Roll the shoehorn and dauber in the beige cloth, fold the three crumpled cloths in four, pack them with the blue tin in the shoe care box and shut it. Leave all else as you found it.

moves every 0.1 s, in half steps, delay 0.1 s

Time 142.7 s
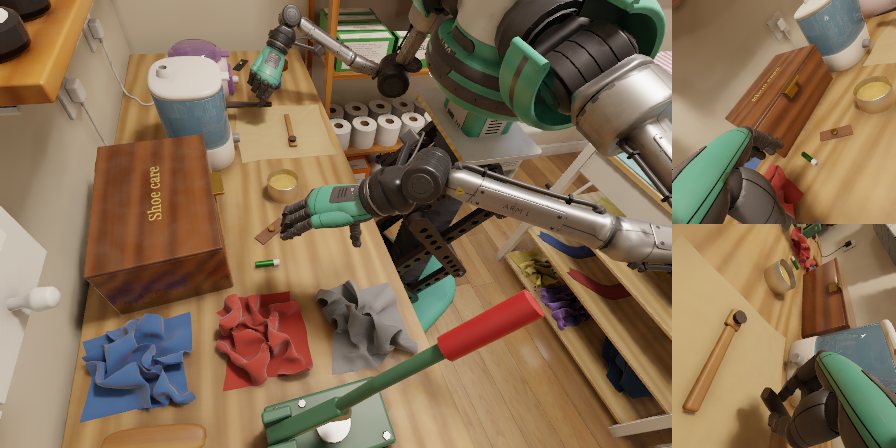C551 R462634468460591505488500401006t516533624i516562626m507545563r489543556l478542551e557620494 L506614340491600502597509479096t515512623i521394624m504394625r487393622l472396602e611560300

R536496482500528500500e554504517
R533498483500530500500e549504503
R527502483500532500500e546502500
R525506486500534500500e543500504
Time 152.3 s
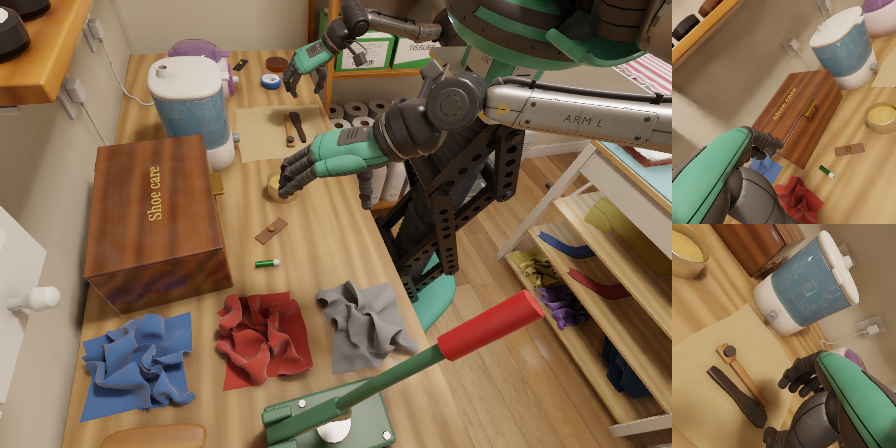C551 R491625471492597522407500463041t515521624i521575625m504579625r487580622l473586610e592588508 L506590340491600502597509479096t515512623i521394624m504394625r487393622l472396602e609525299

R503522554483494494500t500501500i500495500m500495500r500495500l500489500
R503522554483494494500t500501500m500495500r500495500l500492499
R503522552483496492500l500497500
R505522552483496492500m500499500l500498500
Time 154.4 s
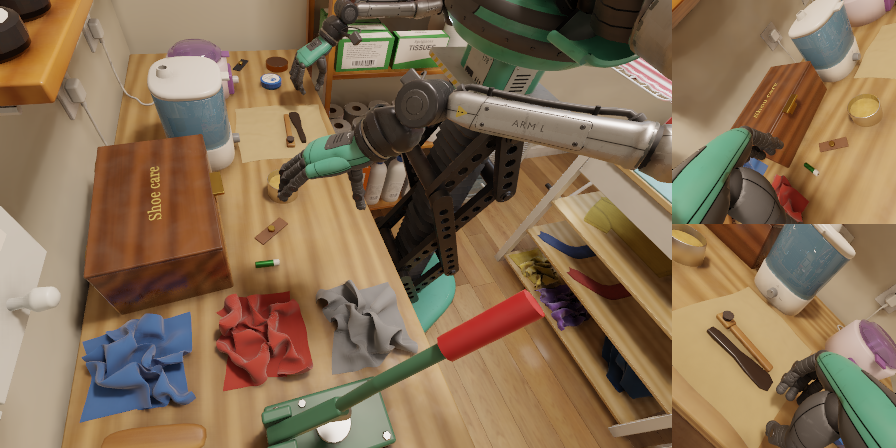C551 R493633490500600500410500456032t515523624i521570625m504570626r487571622l473573609e595578523 L505601350502600496596497474096t515512623i521394624m504394625r487393622l472396602e594533298

L494564583489506489500e422568520
L495562593489504493500e421578532
L496556603490502497500e422580542
L499550615492498501500e427588553
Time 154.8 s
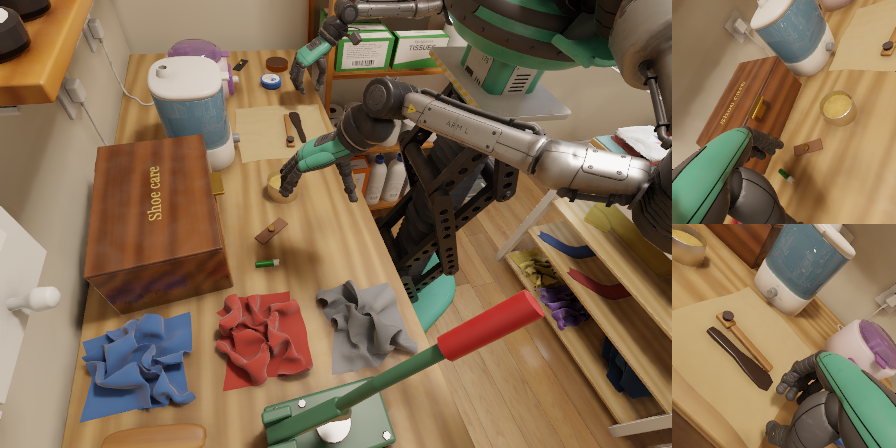C551 R493633490500600500410500456032t515523624i521570625m504570626r487571622l473573609e595577523 L504614367508599488595489471096t515512623i521394624m504394625r487393622l472396602e578548304

L499540621494496503500e432588565
L502530626499494506500e441588576
L506518626501490508500e450584583
L512506625503486510500e460582590
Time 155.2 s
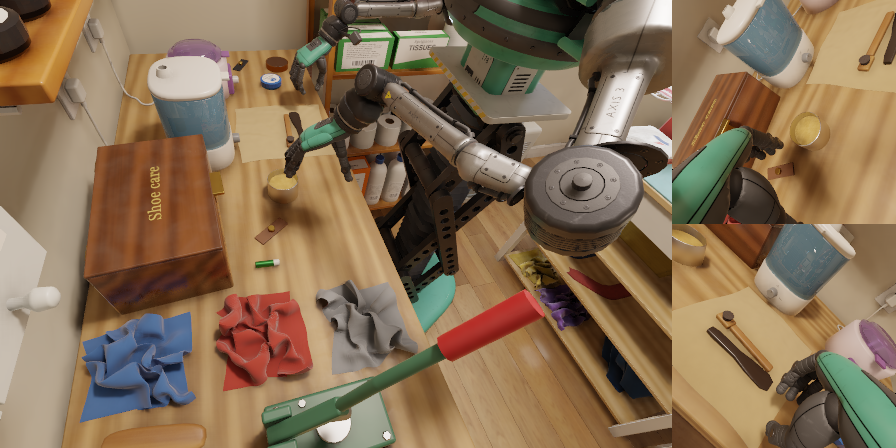C551 R493633490500600500410500456032t515523624i521570625m504570626r487571622l473573609e595577523 L504621391507599486596490474096t515512623i521394624m504394625r487393622l472396602e565565319

L514494621505484512500e471574593
L515486615509484511500e479564594
L516478605511482511500e486554590
L517474593511482509500e492546585
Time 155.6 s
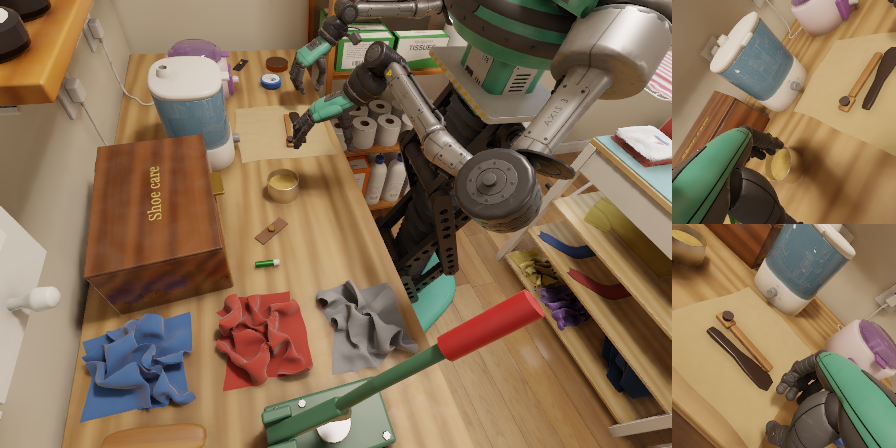C551 R493633490500600500410500456032t515523624i521570625m504570626r487571622l473573609e595577523 L507620415501600491599498485096t515512623i521394624m504394625r487393622l472396602e561579337

L516472579511482509500e497538577
L514474563509484507500e500528564
L513476549509486505500e501522552
L509480535506490503500e502514538
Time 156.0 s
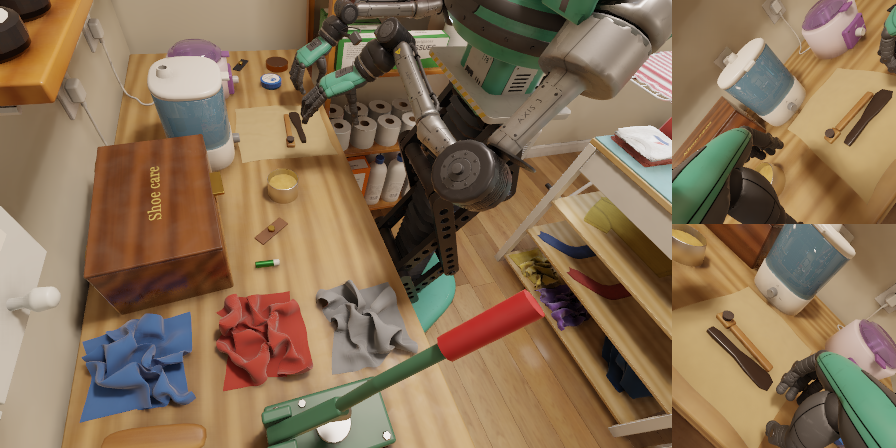C551 R493633490500600500410500456032t515523624i521570625m504570626r487571622l473573609e595578523 L510614430496600497600504498096t515512623i521394624m504394625r487393622l472396602e560585351

L506488522504494502500e502508524
hold
L500498502
hold
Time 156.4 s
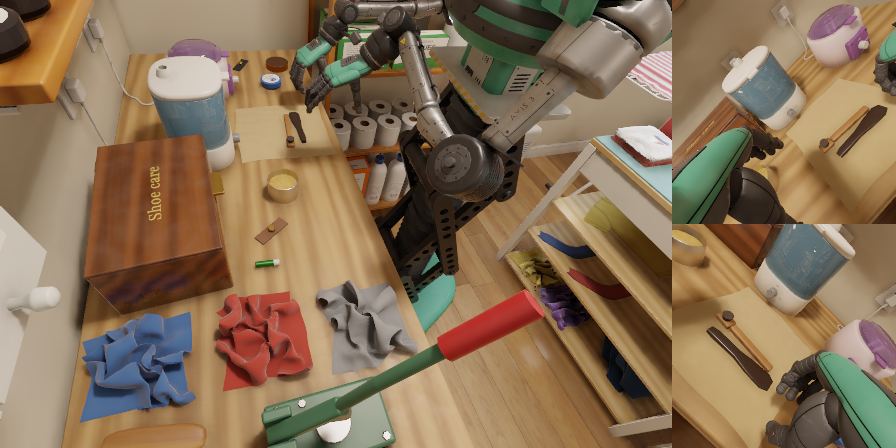C551 R493633490500600500410500456032t515523624i521570625m504570626r487571622l473573609e595577523 L511612434495600500600505501096t515512623i521394624m504394625r487393622l472396602e560586354

hold
R502502500 L496514504t500499500i500501500m500502500r500502500l500501501
R502506500 L495530509t500493501i500507501m500507500r500507500l500505503
R502510500 L495540511500500498500t500489501i500512501m500512500r500512500l500508504
R500508500 L495540511t500485501i500514501m500512500r500512500l500508504
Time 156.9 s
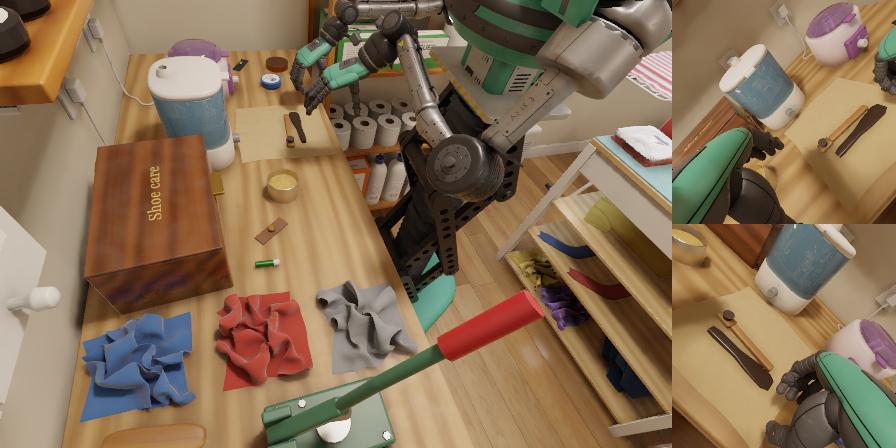C551 R493634490500600500410500456032t515523624i521570625m504570626r487571622l473573609e595578523 L510616436495600500600505501094t515508624i521399625m504398625r488398622l472399604e561587355

R500508500 L493538513502500498500t500487500i500512500m500512500r500512500l501508504
R502508502 L493538513502500498500t500488500i500511500m500512500r500512500l501507503
R502508502 L493538513t500487500i500511500m500512500r500512500l500510502
R502508502 L493538511500500498500t500487500i500512500m500512500r500512500l500512501
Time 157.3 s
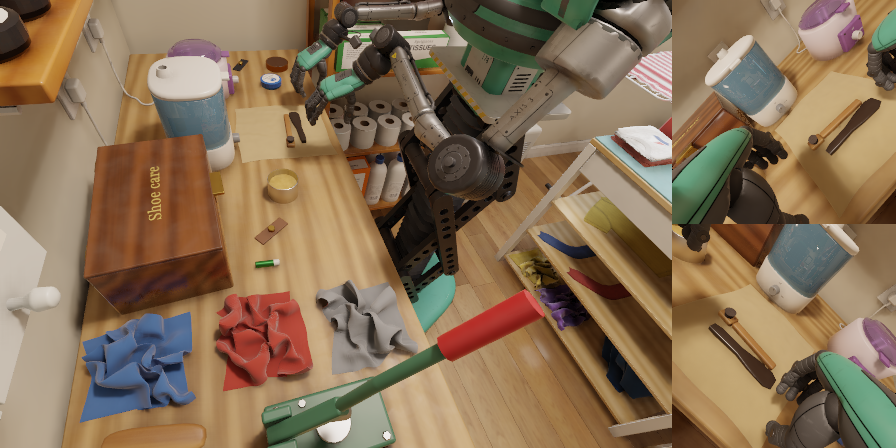C551 R493636490500600500410500456032t515523624i521570625m504570626r487571622l473573609e595578523 L509624438497600500600503501062t515491624i521415625m504414625r488414622l473409609e562588357

R502508500 L495538511t500489500i500512500m500512500r500512500l500511500
R502508500 L495538511500500498500t500492500i500505500m500507500r500505500l500511500
R502508500 L493538513t500498500i500505500m500505500r500505500l500504500e497502510
R500508500 L493538513500500498500t500498500m500503500r500503500l500504500e495500513
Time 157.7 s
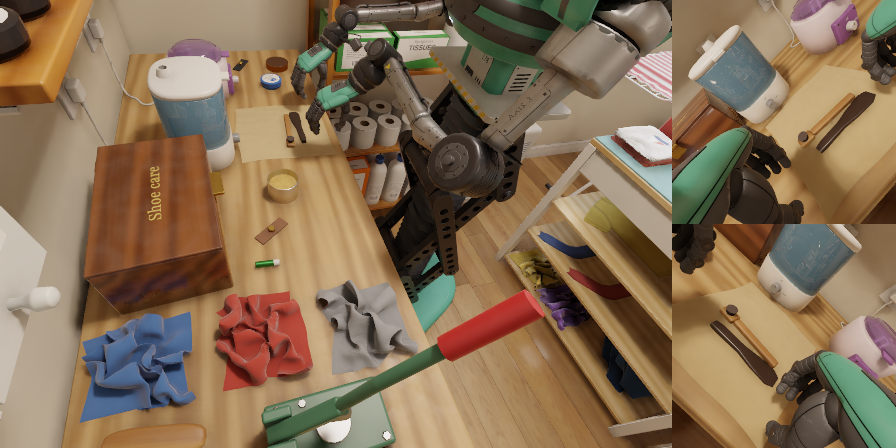C551 R494638490500600500410500456032t515523624i521570625m504570626r487571622l473573609e595578523 L508632440499600500600501501037t515479624i521427626m504427625r488426622l473424609e563588360

R500510500 L493538511t500498500i500504500m500502500l500502500
R500508500 L495536511502500498500t500489498i500507499m500503499
L497524506t500498500i500501500m500501500
Lt500501500i500498500
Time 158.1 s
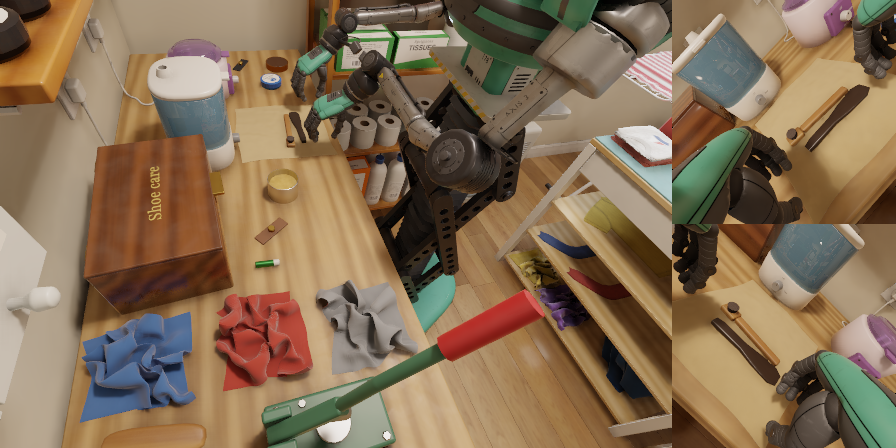C551 R494639490500600500410500456032t515523624i521570625m504570626r487571622l473573609e595578522 L506639443500600500600500501026t515473624i521433625m504430625r488429622l473427609e563589362

L500500500500500500500
hold
hold
R502514500 L504508502
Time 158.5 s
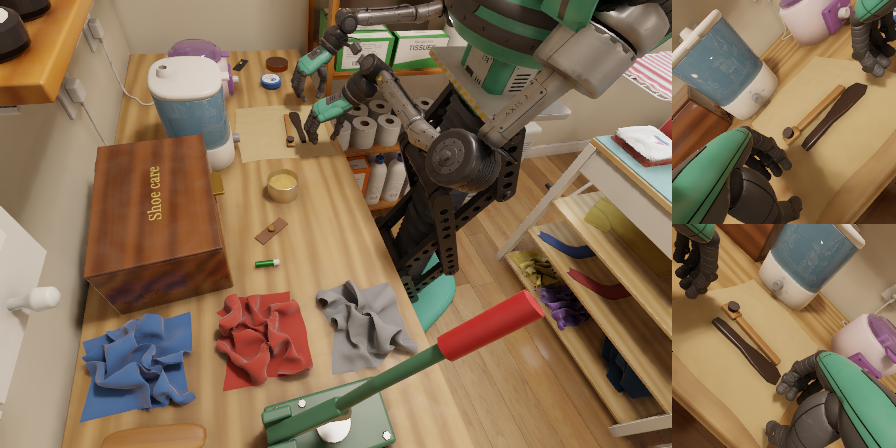C551 R494639490500600500410500456032t515523624i521570625m504570626r487571622l473573609e595578522 L506640443500600500600500501031t515476624i521430625m504430625r488429622l473427609e563589362

R504528500 L508518501
R504536500 L510524501
R504532500 L508524501
R502522500 L508524501
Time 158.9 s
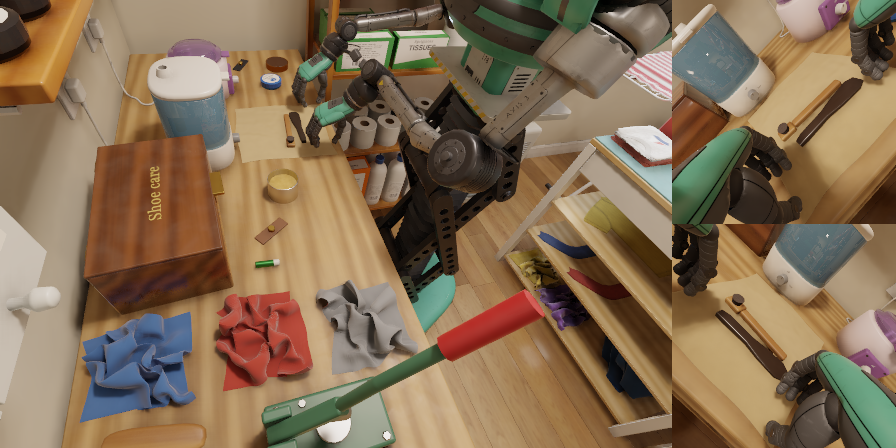C551 R495646490500600500410500456032t515523624i521570625m504570626r487571622l473573609e595579521 L508644443500600500600500501031t515476624i521430625m504430625r488429622l473427609e564590363

L508522501
hold
L502504500
hold
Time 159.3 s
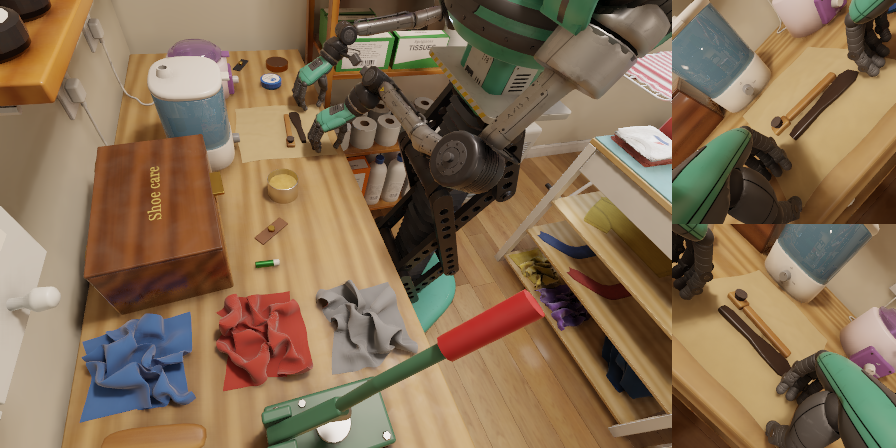C551 R495647490500600500410500456032t515523624i521570625m504570626r487571622l473573609e595579521 L509647443500600500600500501031t515476624i521430625m504430625r488429622l473427609e565590363

hold
R500502500 L500504500
R500506500 L500508500
R500510500 L500510500
R500510500 L500508500
L500506500
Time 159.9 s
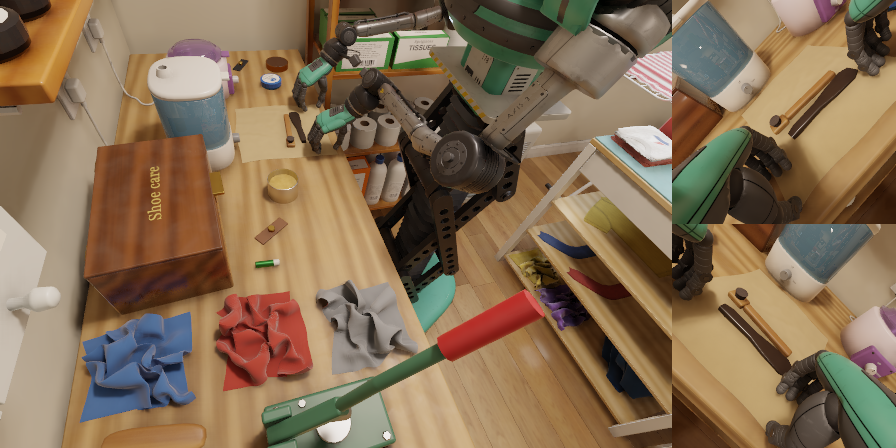C551 R495648490500600500410500456032t515523624i521570625m504570626r487571622l473573609e595580521 L509648443500600500600500501031t515476624i521430625m504430625r488429622l473427609e565590363

hold
hold
hold
R500502500m500501500 L500502500
R500504500 L500506500
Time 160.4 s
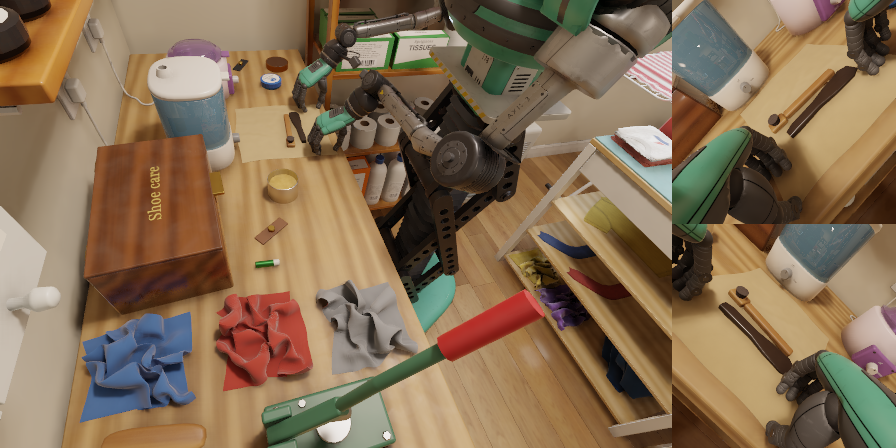C551 R495649490500600500410500456032t515523624i521570625m504570625r487571622l473573609e595580521 L509649443500600500600500501031t515476624i521430625m504430625r488429622l473427609e566590364

hold
R500504500500500500500
R500504500 Lm500499500
hold
Lt500501500
Rt500504500i500499500m500499500r500495500l500495500 Lt500497500i500501500m500501500r500505500l500505500
R498504498t501513497i500494499m500497499l500494500 L498504500t501489498i500506499m500503499r500506500l500506500
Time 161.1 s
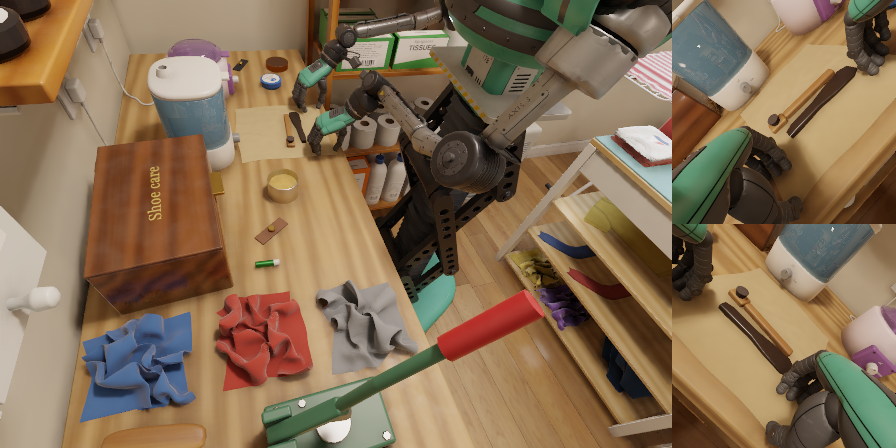C551 R495649490500600500410500456032t515523624i521570625m504570625r487570622l472572609e595580521 L509649443500600500600500501031t515476624i521430625m504430625r488430622l473428609e566590364

Rt502523494i500489498m500494499r500495500 Lt502479494i500511497m500506498
R496504498t503526491i499486496m500492498r500497500l500497500 L496504498t503474491i500515496m500508498r500503500l500503500
R496502498i499489497m500493498r500497500l500497500 L496504498t502480493r500503500l500503500
R496500498t501510496i500492498m500494499r500496500l500496500 L494500499i500507498m500505499r500504500l500504500
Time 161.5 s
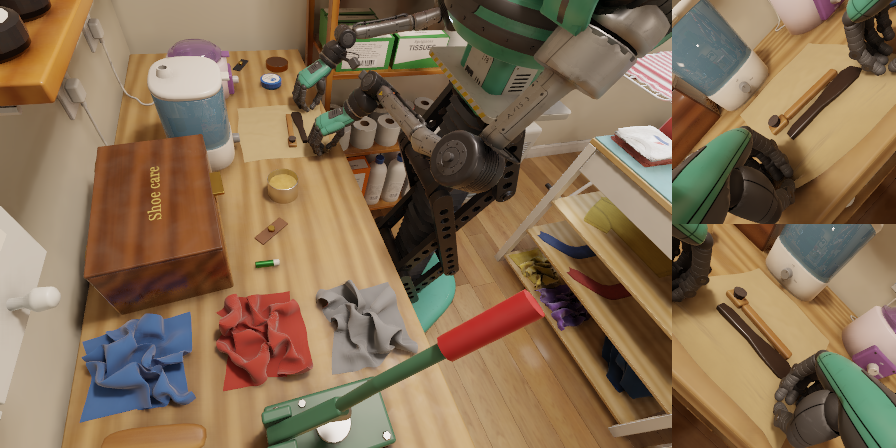C551 R494649490500600500410500456000t517548617i520558622m504562623r487564622l472566609e594580520 L508650443500600500600500501000t517452617i521442622m504438623r488435622l473434610e565590364

R496498498t500501501i500496500m500497500r500496500l500496500 L496500500i499506499m500504500r500504500l500504500
R496498498t498484507i501504503m500501503r500499500l500499500 L496500500t501494498i499508498m500504500r500504500l500504500
R496500498t498487506i500502502m500500502r500498500l500498500 L496500500t500498500i500506499r500504500l500504500
R496500498t499492503i500503501m500502501r500496500l500496500 L494500499t498514506i501497502m500499502r500501500l500501500
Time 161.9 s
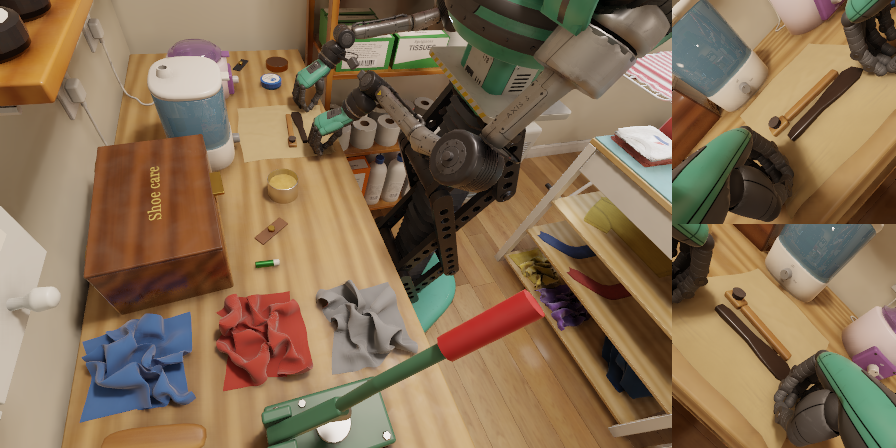C551 R493649490500600500410500456006t515538623i521558624m504560625r487561622l472563609e593580520 L507650443500600500600500501000t517452618i521443623m504442623r488441622l472439610e565590364

R496502498t501507498i500498499m500499499r500495500l500495500 L494500499t498510506i500498502m500500502r500505500l500505500
R494502497t500502501i500498501m500496501r500496500l500495500 L494502501i500499502m500501502r500505500l500506500
R494502497i500499502m500497501r500494500l500494500 L494502501t500499501i500501501m500503501r500505500
Rt499498502i500500501m500497501r500495500l500494500 Lt500497501i500503501m500504501r500506500l500506500
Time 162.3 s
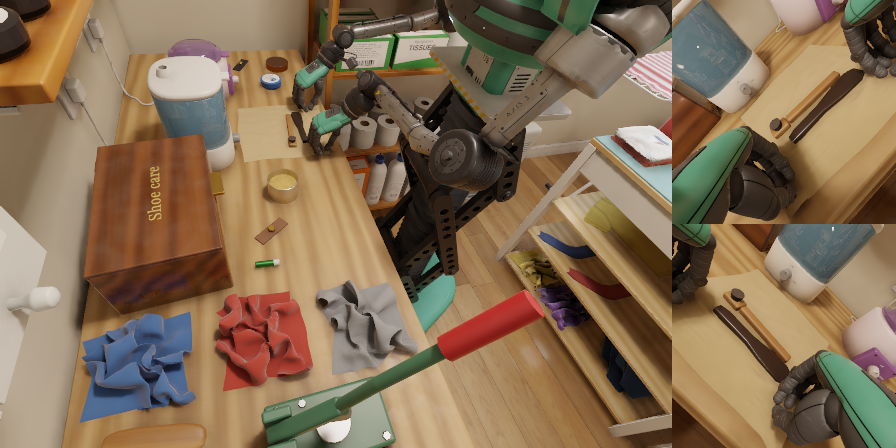C551 R492649489500600500410500457002t516539624i521555625m504557625r487555622l472557610e592581520 L506649443500600500600500501003t514462624i521443625m504443625r488446622l472444610e565590364

Rt499502501i500497501m500496501r500494500l501494500 Lt501496500i500504500m500504500r500505500l500506500
Rt500503500m500495500r500494500l501494500 Lt500496500i500504500m500505500r500506500
Rt500504500i500496500m500495500 Lt501494500i500505500m500505500
R500504502t500505500i500494499m500494500 Li500504500m500505500
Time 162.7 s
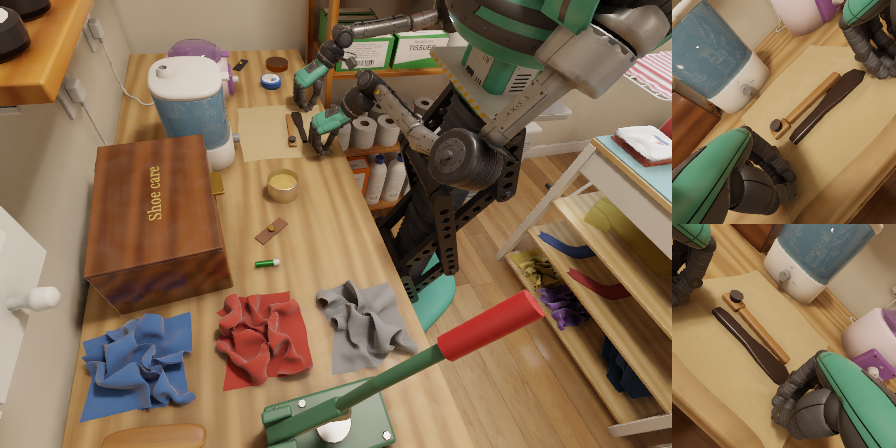C551 R492648489500600500410500457000t515541624i521552626m504552625r487548622l472549610e592581520 L506649443500600500600500501000t514459625i521447626m504448625r487452622l472450610e564590364

Rt500505500m500495500 Lt501494500i500506499m500505500
Rt500506500 Lt501489496i500507497m500503498l500501500
Rt501511496i499493497m500497498 Lt503476491i499514495m500507497
Rt502521491i499487495m501494497 Lt504466485i498518492m501509496
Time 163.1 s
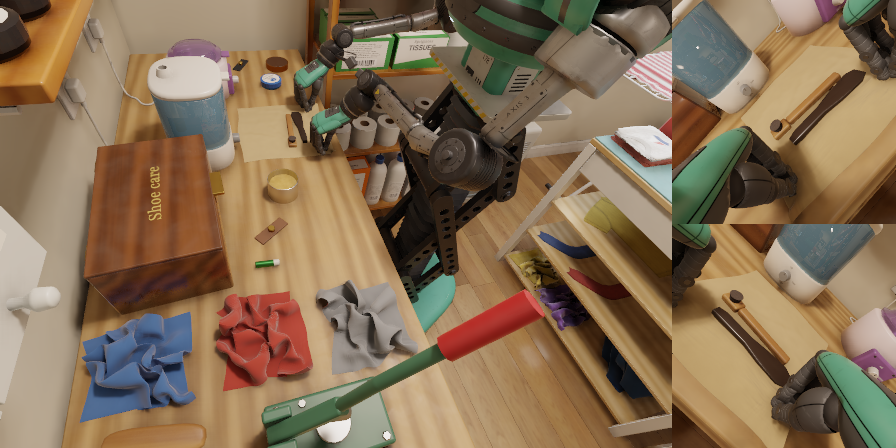C551 R492648489500600500410500457000t515542626i521552626m504548626r487547622l473549610e592581520 L506649443500600500600500501000t514457625i522451625m504452625r488453622l472451610e564590365

Rt504533485i498480491m501491495 Lt504466485i497517492m501509496
hold
hold
Rt504529486
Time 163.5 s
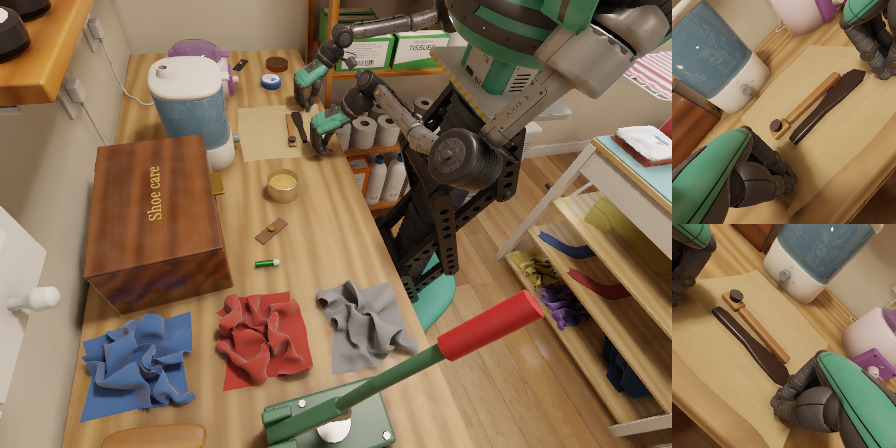C551 R492649489500600500410500456000t514546624i521551626m504547625r487547622l473549610e592581520 L506649443500600500600500501000t513453624i522450626m503454625r488453622l472451610e564590364

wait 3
R500492500 L500494498e493496495
R500484500t504528487i498481492l500501500 L500484498t505472486l500499500
R500484502t503516493i499491496m500500498r499507501l498507501 L500484500t504485493i499507497m501498499r499492501l498494501
R502492502t502491500i500509500m500513501r499517501l496518501 Lt502512500i501488501m500481501r499480501l497481502
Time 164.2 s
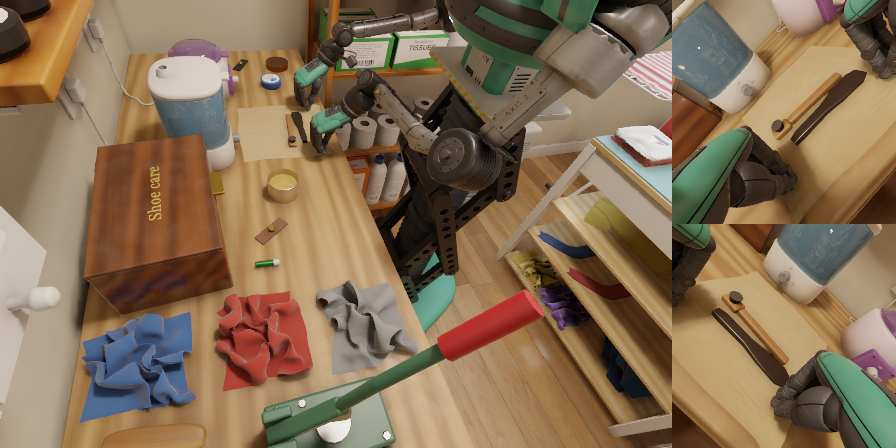C551 R492647489500600500410500456000t514546624i521552626m504547625r487547622l473549610e593581520 L506648443500600500600500501000t513452624i522449626m503453625r488453622l472451610e563589364

R504498502498500502500t501477500i501520500m499524500r499525500l500526500 L502498502t502528501i500476500m500472501r499472500l498472500
R504498502t501474501i500519500m499523501r500519500 L502498502500500502500t500532501i500476500m500473501r500480499l501477499
Rt500478500i500516499m500516499r501509499 Lt500524500i499482499m501483500r501490499
R502500502r501506499l501505499 L504500500m501493499r501493499l502493499
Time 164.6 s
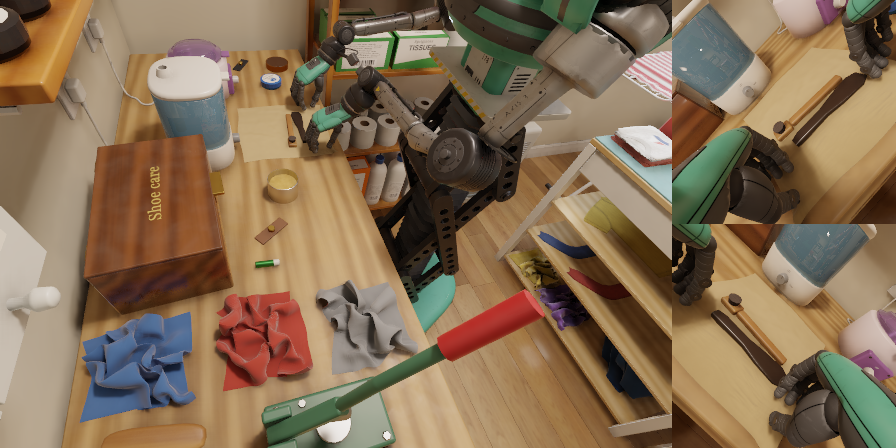C551 R493646489499600499410499456030t515525625i522570626m503571626r486572623l472575610e594580521 L506647443499600500600501501038t515478625i522425627m503425626r487426622l470423610e564589364

R502500504500500502500m501503500 Ll502496499
R504500504 L502500500500500502500t500502500
L502500500
R502500502
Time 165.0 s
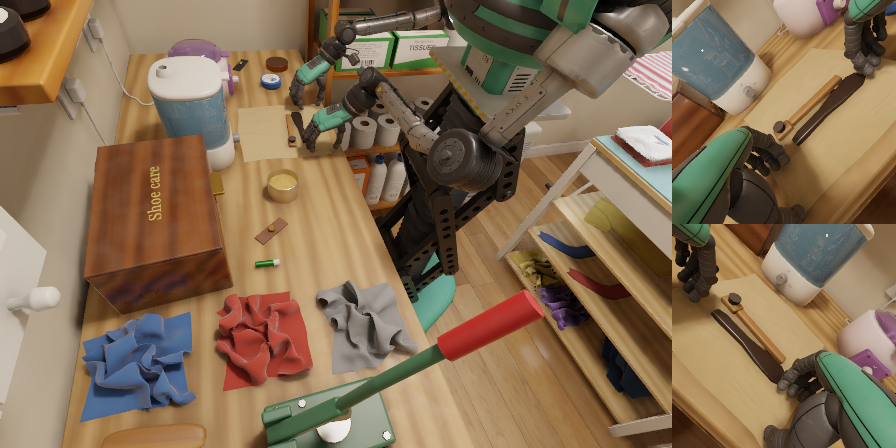C551 R493646490498600499410498456042t515518624i521575625m504576625r487576622l472578609e595579521 L507647443498600500600502501049t515485624i521421626m504421625r487421621l473418609e564590363

R502500502498500502500 L502500500
R502500504 L502500500
R504500504 L502500502500500502500
L504500502
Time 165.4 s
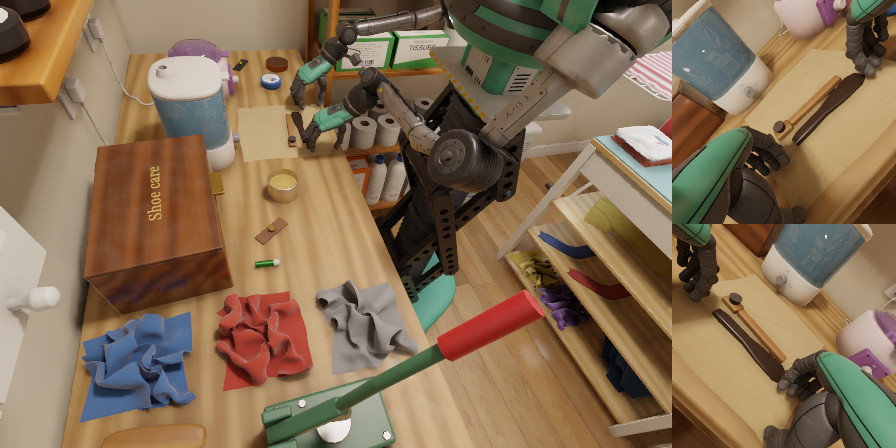C551 R493646490497600499410497456042t515518624i521575625m504576626r487576622l472578609e595579521 L507647443498600500600502501050t515486624i521421626m504421625r487420621l473418609e564590363

R504500502
R502498502500500502500
R502500502 L502498500500500502500
R502500502 L502500500
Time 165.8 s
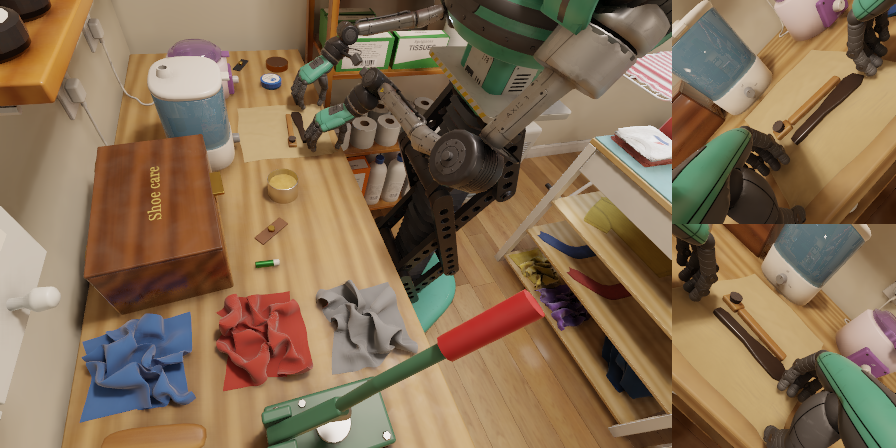C551 R494646491496600499410496457042t515518624i521575625m504576626r487576622l472578609e596578521 L508647444497600500600503501050t515486624i521421626m504421625r487420621l473418609e565590363

R502504502 L502504500
R502506500 L500506500
L500504500
R500502500
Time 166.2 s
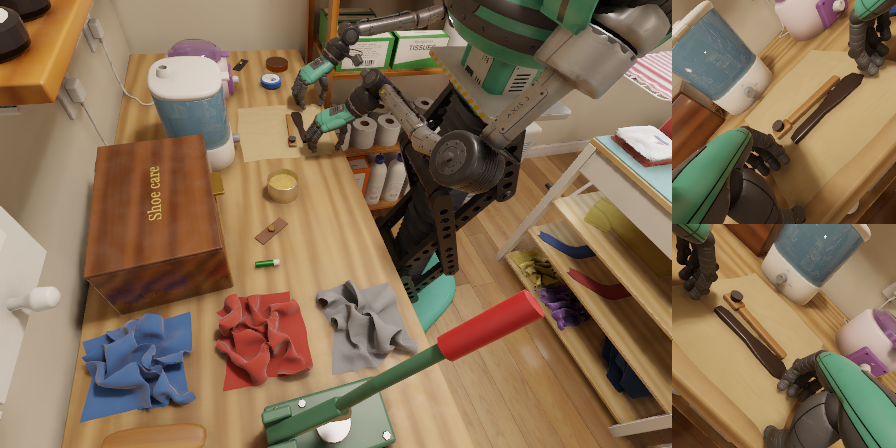C551 R495647491496600499410496456042t515518624i521575625m504576626r487576622l472578609e596578521 L508648444496600500600504501050t515486624i521421626m504421625r487420621l473418609e565590363

hold
hold
R500502500 L500504500
R500506500 L500506500
R500508500 L500508500
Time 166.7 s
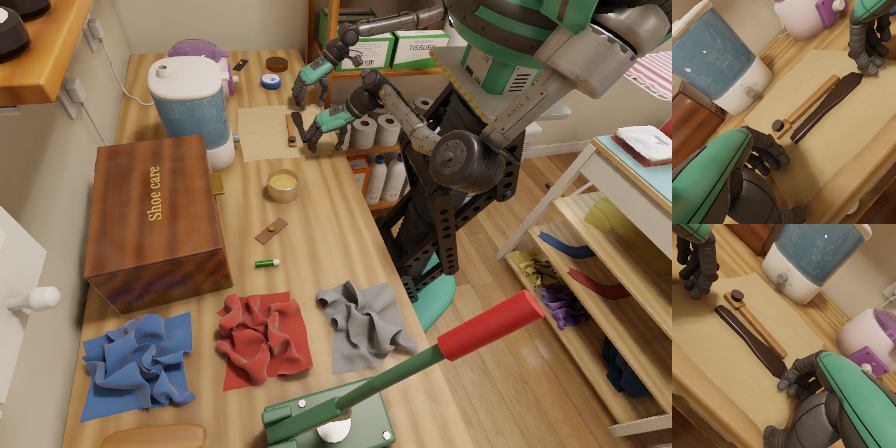C551 R495648491496600499410496456042t515518624i521575625m504576626r487576622l472578609e596578521 L508648444496600500600504501050t515486624i521421626m504421625r487420621l473418609e565590363

R500508500498500500500 L500506500
R500508498 L500508500
R500510500t500501500 L500510500
hold
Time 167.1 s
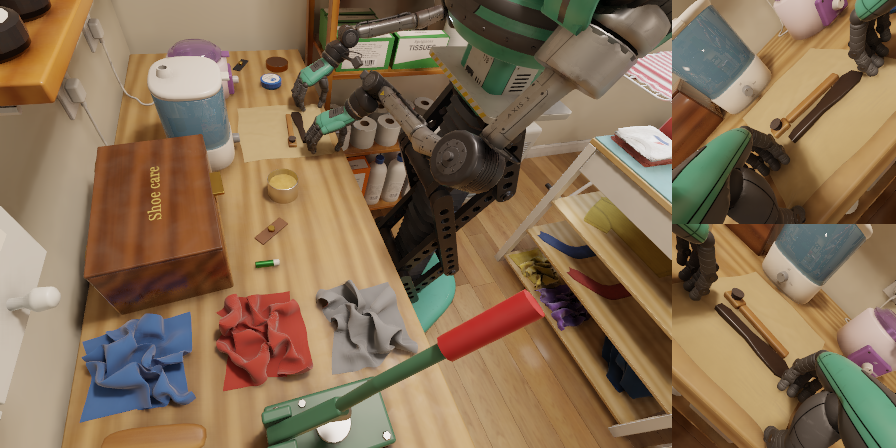C551 R494648491496600498410495457043t515517624i521575625m504576626r487576622l472578609e596578521 L508649444496600501600503501050t514486624i521421626m504421625r487420621l473418609e565590364

R500510500500500500500 L500510498498500500500t501500500
hold
R502510500
Rt500502501
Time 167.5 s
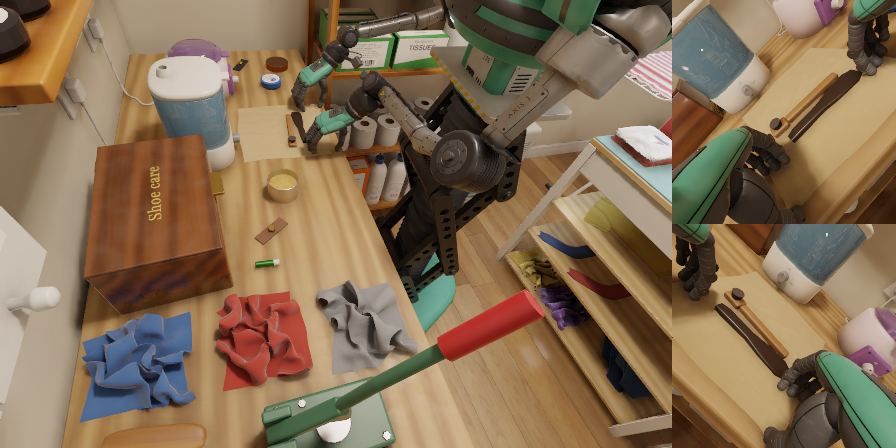C551 R494648491496600498410496457043t515517624i521575625m504576626r487576622l472578609e596579521 L508649444497600500600503501049t515486624i521421626m504421625r487420621l473418609e565590364

R500510500t500502500r500496500l500496500 Lt501497500i500502500m500501500r500505500l500505500
R498510500t501511499i499495500m500496499r500494500l500494500 L496510498t501489499i500506499m500503499r500506500l500506500
R496510498t502522495i499489498m500493498 L494510499t502480497i499510498m500505499
R494510499t503531492i499486497m500492498 L492510499t503470493i499514497m500508498r500503500l500503500
R494508497t503526492i500487497m500492498r500496500l500496500 L490508499t503472493i499512498m500508499r500503500l500503500
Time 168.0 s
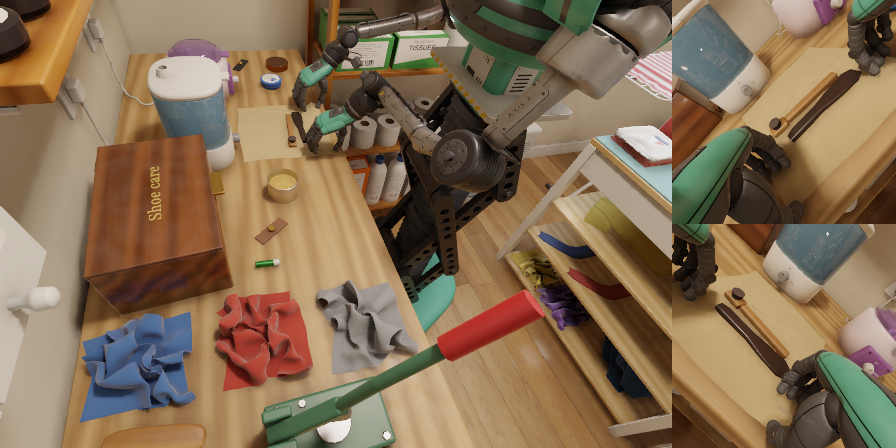C551 R494649491496600498410496457016t516536621i520565623m504569624r487570622l472572609e595579521 L508650444497600500600503501026t516470622i521431624m504426624r487426621l473424609e565590364

R494504497t501514495i500491498m500493499r500495500l500495500 L490506499i500510498m500508499r500506500l500506500
R496502496t500506499i500493499m500494500r500494500l500494500 L494504499t500494499i500507499m500506500r500507500l500507500
R498502498t500503500m500495500r500494500l500494500 L496502498t499503503i500503501m500504501r500507500l500507500
R498502498t499500501i500496500r500495500 Lt499507504i500500501r500506500l500506500
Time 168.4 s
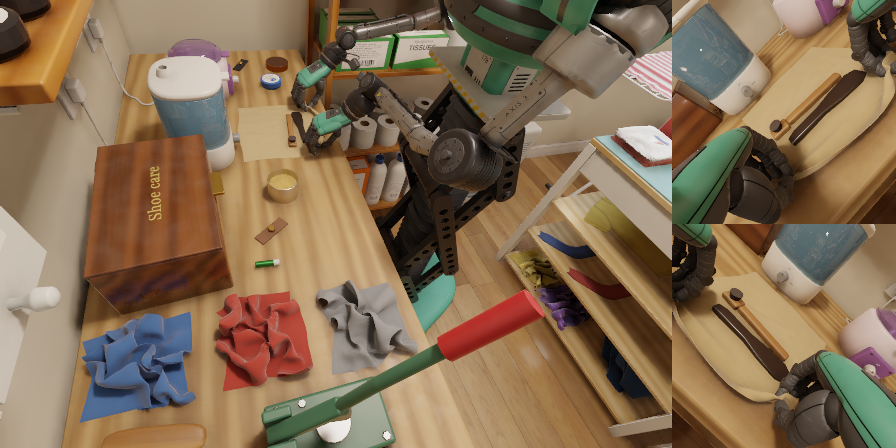C551 R493649490496600498410495457000t517546618i521560623m504562623r487564622l472566609e594580521 L506650444496600500600504501003t517455618i520440623m504435623r487434621l473432609e564590364

Rt499496502i500498500m500499501r500496500l501496500 Lt499508504i500498502r500505500l500505500
Rt499494503i500499500r500497500l501497500 Lt499507503m500501501r500504500l500504500
Rt499493503i500501501r500497500l500497500 Lt499506502r500503500l500503500
Rt499493503i500502502 Lr500502500l500502500
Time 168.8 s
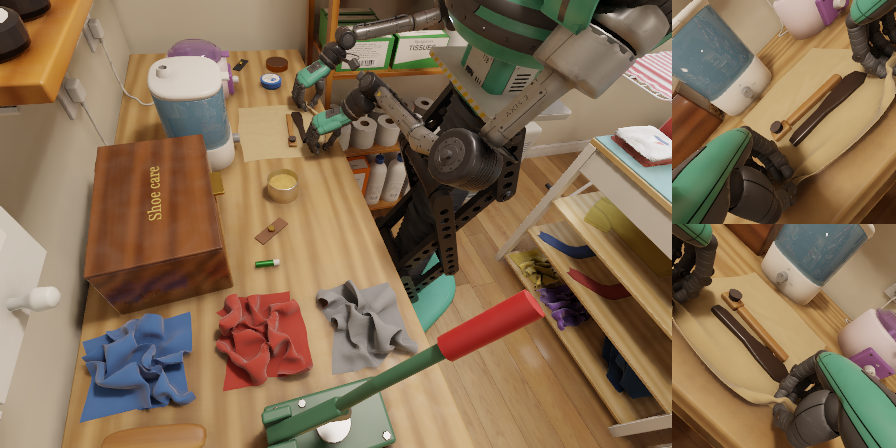C551 R492649490495600498410495457003t516540621i521558623m504560623r487559622l472561609e594580521 L506650444496600500600504501009t516462622i520440624m504436624r487439621l473438609e564590365

Ri500503502m500501502r500498500l500498500 Lt499505502r500502500l500502500
Rt500494502 Lt499505502i501498501
Rr500498500l500498500 Lt499506502
Lr500501500l500501500
hold
Rt500498501i500501500 Lt499503501i499500500m500501500
R498506500t500507498i500496499m500498499 L498506498t500494499i499505499m500504500
R496504498t502516494i500491497m500495498 L494504499t501485494i499510497m500506498
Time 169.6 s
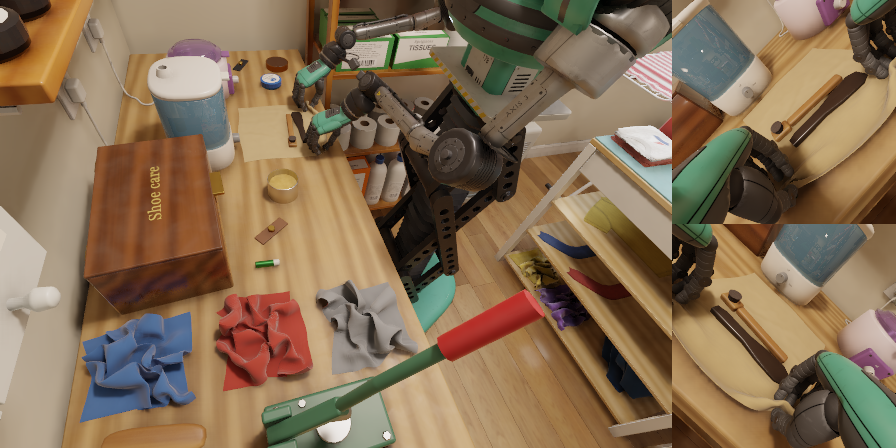C551 R492649490495600498410495457006t516538622i521559624m504559625r487556622l472558609e594580521 L506650444496600500600504501009t516463623i520440624m504437625r487442621l473440609e564590365

Rt502521491i500488496m500494498 Lt502479491i500512496m500507498r500501500l500501500
R498502498t502517492m500495498r500499500l500499500 Lt502482492i500510496m500506498r500502500l500502500
Rt502518492i499490496 Lt502484493
Rm500496499r500498500l500498500 Lm500504499r500502500l500502500
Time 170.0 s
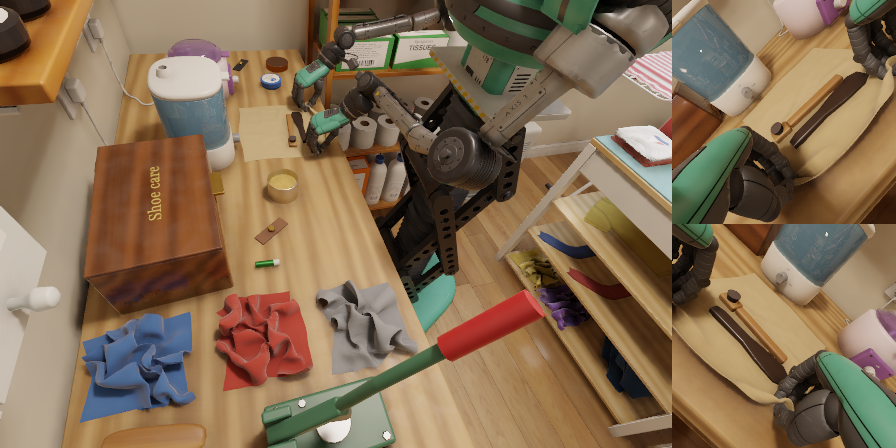C551 R492649490496600498410495457000t515544620i521557624m504555623r487555622l472557609e593580520 L505650444496600500600504501000t516456621i521443624m504443623r487443621l473442609e564590365

Ri499489496 Lt502484492i499512496r500502500l500502500
Ri499488496 Lm500504499r500502500
Rt503517493m501496499r500499500l501499500 Lt502483492
Ri499487495m501495498r500499500 Li500513495m500504499r500501500l500501500
R500504500t503518492l500498500 Lm500504499r500501500
Ri499486495m500494498r500498500 Lt502482492l500502500
Lt502482492m500505498r500501500
Li499514495r500501500
Rt503519491l500499500
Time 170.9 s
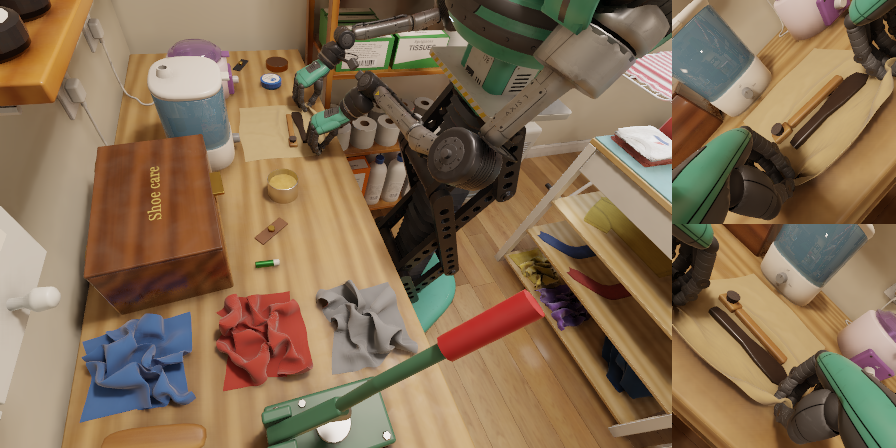C551 R492649489495600498410495457000t515544621i521557625m504554624r487552622l472554609e593580520 L505649444496600500600504501000t516455621i522443625m504445624r487447621l473445609e564590365

R498500500i499485494m501494497r500499500 L498500498t502482491r500501500
R498494502 L498494498t502481491r500501500l500501500
R496486502 L498486496
R496480500 L498482496m501504499r500501500
R496480500e502502498 L500480498i498515495
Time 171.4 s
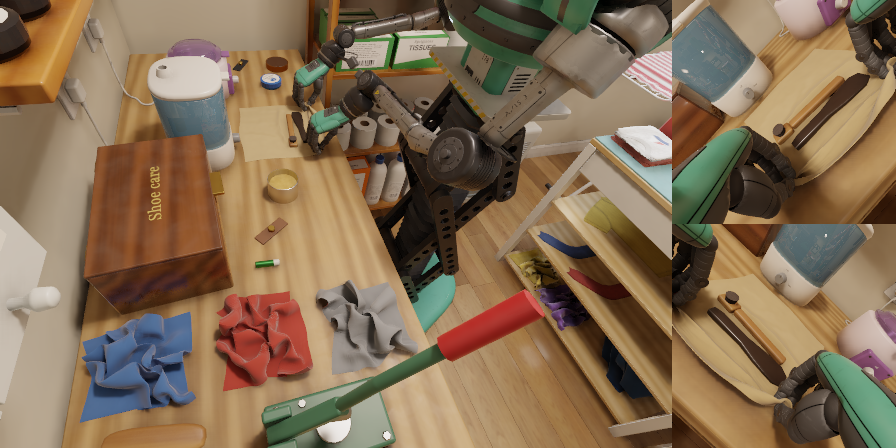C551 R491647490496600498410495457000t515544621i520557625m504554624r487551622l472553609e593580521 L504648443497600500600503501000t516455622i522444625m504446623r487448621l472446609e564590364

R496480500 L500480498i498515494m501505498
R496480500 L500480498t502481491r500501500l500501500e491494493
R496480500 L498480496t502480490i498515494m500505498
R496486500 L498486498
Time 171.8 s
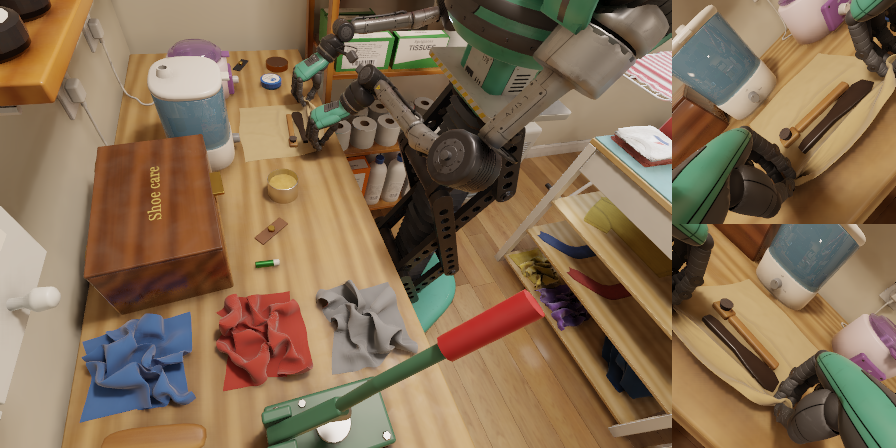C551 R490643490496600498410495456000t515544621i520557625m504554624r487551622l472553609e593580521 L504644443496600500600504501000t516455622i522444625m505446624r487449622l472447609e563589363

Lr500501500
L500498500l500501500
Li498516494
hold
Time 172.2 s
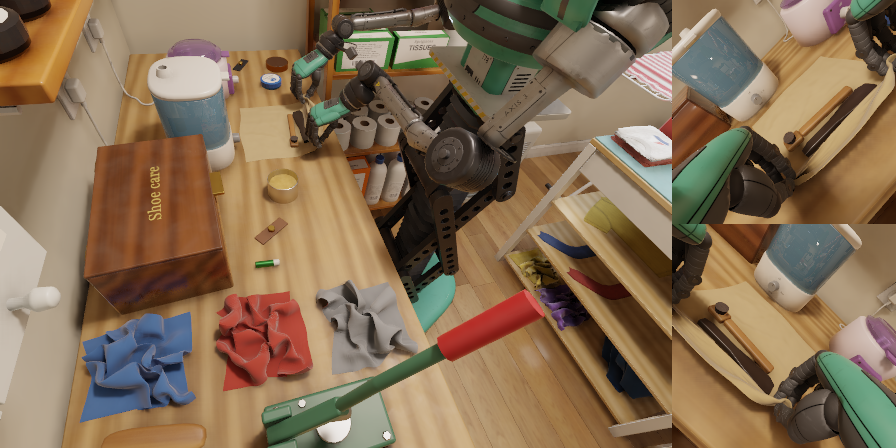C551 R490642490496600498410495456000t515544621i520557625m504554624r487551622l472553609e593580521 L504643443496600500600504501000t516455622i521444626m504447624r487450622l472448609e562589363

Lt503479490i499516493m500505498
Lt502483492
Lr500501500
Lm501507497
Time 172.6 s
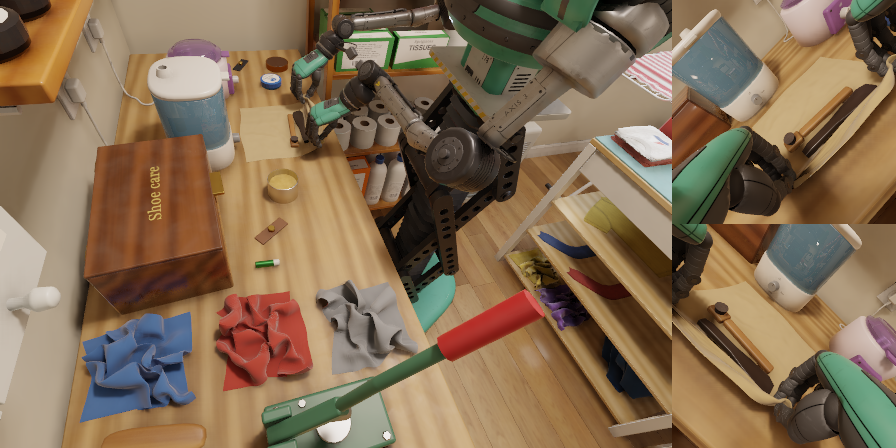C551 R490642490496600498410495456000t515544621i520557625m504554624r487551622l472553609e593580521 L504643443496600500600504501000t516451620i523445625m503446625r487450622l472448609e562589363

Ll500501500
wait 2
R494496501 L496496496
R488492497502500498500 L487492495500500498500
R482490496502500496500 L481490494500500496500
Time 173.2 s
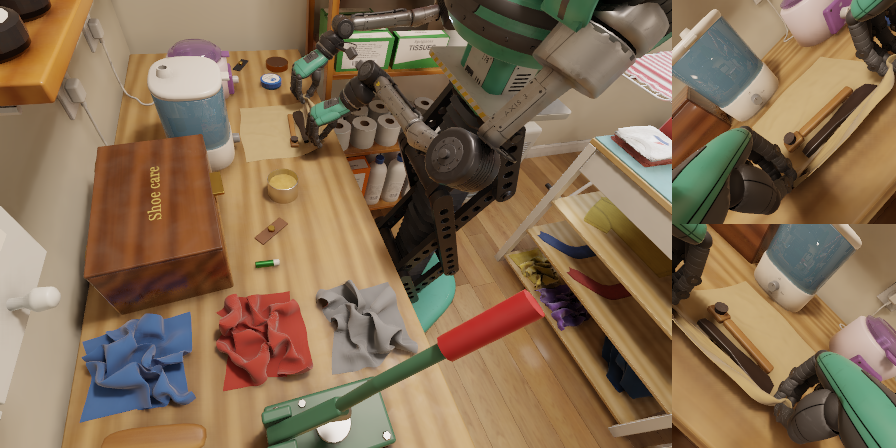C551 R489642490496600498410496457000t515544621i520557625m504554624r487551622l472553609e592580521 L504642442497600500600503501000t516451621i523445625m504446625r487451622l472449609e562588362

R480488496502500496500 L481490492500500496500
R480488498502500496500 L481490492500500496500
R480488498504500496500 L483490494
R480492496 L481492494500500496500t502484492
